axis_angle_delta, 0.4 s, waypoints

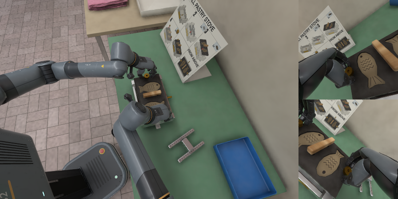R 557 -46 101, 0 0 -100, 98 -22 0, 34, tips 17 21 123, 26 72 124, 6 72 124, -15 73 121. L 645 164 100, 0 0 -100, -98 20 0, 33, tips 17 -22 123, 26 -72 124, 6 -72 124, -15 -72 121. Base. Camera 406 -178 723, 25 33 -91, 81 -58 1

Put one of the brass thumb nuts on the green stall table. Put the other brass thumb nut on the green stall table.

right position: 0.0 0.0 0.0; gripper: 2.1; thumb: 0.1 1.2 -0.2; index: 0.0 -0.7 -0.1; middle: 0.0 -0.6 -0.1; ring: 0.1 -1.0 0.0
left position: 0.0 0.0 0.0; gripper: 0.9; thumb: 0.1 -1.1 -0.2; index: 0.0 0.7 -0.1; middle: 0.0 0.6 -0.1; ring: 0.1 0.9 0.0
base: 0.0 0.0 0.0
